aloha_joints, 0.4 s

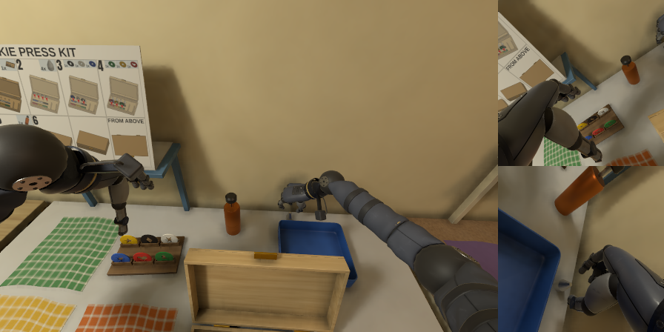R joints 56 25 -61 57 82 -51 -65, 675 -140 63, 25 -7 -97, 26 97 0, 26, tips 15 18 125, 15 76 126, 6 43 74, -10 40 66, -21 39 59. L joints 58 59 -32 138 65 -106 58, 427 242 353, 0 0 -100, -100 0 0, 96, tips 15 12 123, 21 -106 124, 4 -106 125, -12 -107 122, -28 -104 102. Torso joints 764. Base. Head 1 38. Camera 137 2 688, 79 2 -62, 3 -100 0
[1.010, 1.036, -0.562, 2.407, 1.128, -1.843, 1.020, 1.00, 0.015, 0.012, 0.123, 0.021, -0.106, 0.124, 0.004, -0.106, 0.125, -0.012, -0.107, 0.122, -0.028, -0.104, 0.102, 0.974, 0.437, -1.058, 0.992, 1.431, -0.887, -1.126, 0.27, 0.015, 0.018, 0.125, 0.015, 0.076, 0.126, 0.006, 0.043, 0.074, -0.010, 0.040, 0.066, -0.021, 0.039, 0.059, 0.764, 0.000, 0.000, 0.000, 0.026, 0.667]

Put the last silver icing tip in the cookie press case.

[1.010, 1.036, -0.561, 2.407, 1.128, -1.843, 1.020, 1.00, 0.015, 0.012, 0.123, 0.021, -0.106, 0.124, 0.004, -0.106, 0.125, -0.012, -0.107, 0.122, -0.028, -0.104, 0.102, 0.972, 0.433, -1.058, 0.985, 1.429, -0.884, -1.131, 0.27, 0.015, 0.018, 0.125, 0.015, 0.076, 0.126, 0.007, 0.043, 0.074, -0.010, 0.040, 0.066, -0.021, 0.039, 0.059, 0.764, 0.000, 0.000, 0.000, 0.026, 0.667]
